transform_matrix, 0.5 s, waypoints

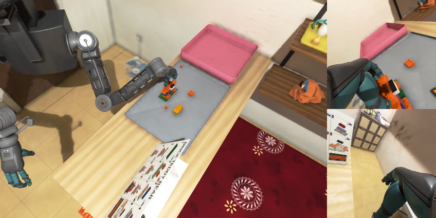R 636 11 1011, 0 0 -100, 100 0 0, 96, tips 15 -12 123, 21 106 124, 4 106 125, -13 107 122. L 206 669 898, -2 0 -100, 67 -75 -1, 58, tips 15 -11 124, 24 -83 125, 6 -83 125, -10 -43 55. Base. Camera 950 423 1781, -53 16 -83, 21 98 5
right matrix: 0.001 1.000 0.000 0.636 1.000 -0.001 0.000 0.011 0.000 0.000 -1.000 1.011; gripper: 0.096; thumb: 0.015 -0.012 0.123; index: 0.021 0.106 0.124; middle: 0.004 0.106 0.125; ring: -0.013 0.107 0.122
left matrix: 0.746 0.666 -0.017 0.206 0.666 -0.746 -0.005 0.669 -0.016 -0.007 -1.000 0.898; gripper: 0.058; thumb: 0.015 -0.011 0.124; index: 0.024 -0.083 0.125; middle: 0.006 -0.083 0.125; ring: -0.010 -0.043 0.055
base: 0.000 0.000 0.000

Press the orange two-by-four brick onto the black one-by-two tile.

right matrix: 0.001 1.000 0.001 0.636 1.000 -0.001 0.000 0.010 0.000 0.001 -1.000 1.011
left matrix: 0.746 0.665 -0.017 0.209 0.665 -0.747 -0.011 0.670 -0.020 -0.003 -1.000 0.896; gripper: 0.043; thumb: 0.017 -0.042 0.118; index: 0.023 -0.069 0.124; middle: 0.006 -0.068 0.122; ring: -0.010 -0.042 0.056
